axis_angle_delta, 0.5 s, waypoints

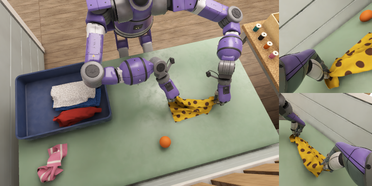R 470 79 113, 1 15 -99, 96 28 5, 0, tips 11 46 124, 21 49 125, 2 50 127, -12 47 122. L 539 327 47, 0 0 -100, -100 6 0, 0, tips 13 -39 125, 20 -51 126, 3 -50 125, -13 -47 122. Base. Camera 766 -184 1040, -36 10 -93, 25 97 1

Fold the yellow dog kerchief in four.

right position: -3.4 -0.1 -3.8; rotation: -0.71 0.07 0.70 4.8; thumb: 0.7 2.7 -1.2; index: -0.2 -1.7 -0.8; middle: 0.3 -1.0 -0.6
left position: -1.2 0.1 -1.1; rotation: -0.49 0.83 -0.26 0.1; thumb: 0.4 -2.9 -1.3; index: 0.0 1.9 -0.8; middle: 0.1 0.7 -0.4; ring: 0.0 -0.1 0.0
base: 0.0 0.0 0.0
